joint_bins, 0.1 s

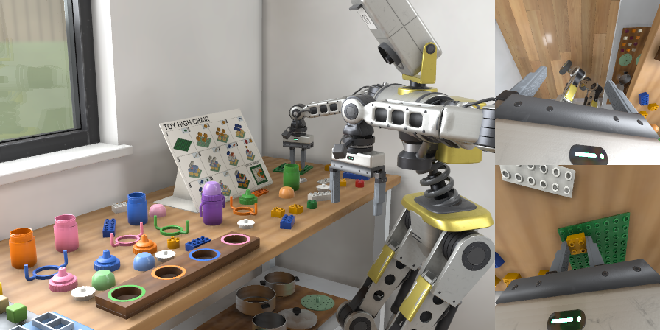R joints 106 112 -115 80 -94 79 -86, 192 -665 31, 0 -1 -100, 82 -57 0, 31. L joints 124 77 -115 132 -79 92 -97, 310 292 172, 0 0 -100, 50 -87 0, 110. Torso joints 377. Base. Camera 744 1436 545, -16 -96 -23, -99 17 0

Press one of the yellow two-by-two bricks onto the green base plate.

127 129 131 130 127 130 129 0 128 129 128 128 128 128 127 255 128 128 128 128
